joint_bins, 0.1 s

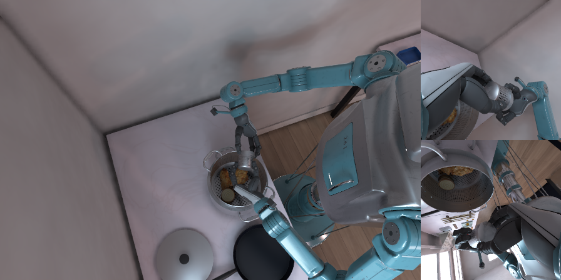R joints 40 20 -31 79 102 -100 156, 417 -33 331, 0 100 0, -74 0 -67, 52, tips 18 14 125, 21 81 126, 4 81 126. L joints 12 33 -37 114 60 -24 80, 417 15 330, 0 -100 0, -94 0 35, 48, tips 22 -15 125, 21 -78 126, 3 -78 126. Torso joints 480. Base. Camera 513 338 1380, 3 -36 -93, -100 -8 0

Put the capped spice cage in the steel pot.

128 128 128 128 128 128 128 99 128 128 128 128 128 128 128 128 128 128 128 128 128 128 128 128 146 127 131 128 128 125 128 128 125 128 128 128 128 128
